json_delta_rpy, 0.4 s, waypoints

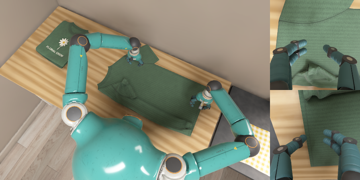R 480 -269 881, -11 -1 -99, 0 100 -1, 40, tips 0 -29 146, 12 28 147, -12 28 147. L 557 213 883, 8 0 -100, 1 -100 0, 40, tips 0 29 145, 12 -28 147, -12 -28 147. Base. Camera -10 -95 1958, 34 18 -92, 48 -88 0

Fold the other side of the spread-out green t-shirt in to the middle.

{"right": {"position": {"x": 32.4, "y": 0.2, "z": 29.3}, "rotation": {"roll": -0.3, "pitch": -1.4, "yaw": 2.9}, "thumb": {"thumb_x": 0.0, "thumb_y": -0.1, "thumb_z": 0.0}, "index": {"index_x": 0.0, "index_y": 0.1, "index_z": -0.1}, "middle": {"middle_x": 0.0, "middle_y": 0.1, "middle_z": -0.1}}, "left": {"position": {"x": 26.3, "y": 2.3, "z": 29.1}, "rotation": {"roll": 0.2, "pitch": -4.4, "yaw": -0.5}, "thumb": {"thumb_x": 0.0, "thumb_y": 0.7, "thumb_z": 0.0}, "index": {"index_x": 0.0, "index_y": -0.7, "index_z": -0.1}, "middle": {"middle_x": 0.0, "middle_y": -0.1, "middle_z": -0.1}}, "base": {"forward": 0.1, "left": -0.2, "turn_left": 0.0}}
